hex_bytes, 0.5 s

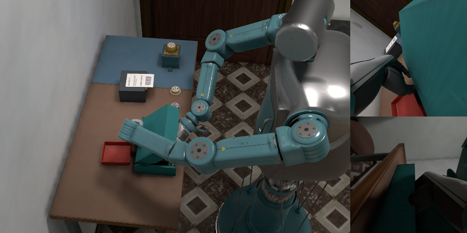R -54 1332 913, -72 69 -3, -20 -25 -95, 14, tips 15 26 124, 15 67 126, 6 44 74. L -149 1314 960, -11 99 1, -4 0 -100, 14, tips 15 -27 124, 15 -68 125, 6 -44 74. Base. Camera 2213, 0 77 63, 100 0 0

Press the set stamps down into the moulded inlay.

800800800800800800D8C800800800800800800800800800800800800800800800D9C800800800800800800800800800800800800
